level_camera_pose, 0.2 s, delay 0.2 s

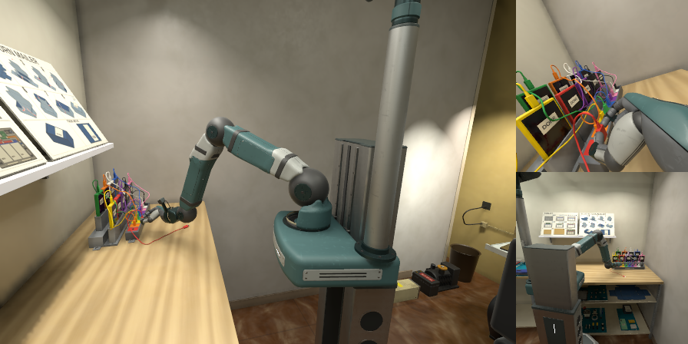R -481 426 995, -90 40 -18, -22 -4 98, 4, tips 18 33 106, 19 60 107, 6 45 63. Base. Camera 501, 1 20 98, 100 -3 0
R380607499410540482478496598004t500500500i500500500m500500500 B500500500

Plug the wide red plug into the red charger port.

R371609497410538479477498597000t501509496i501492495
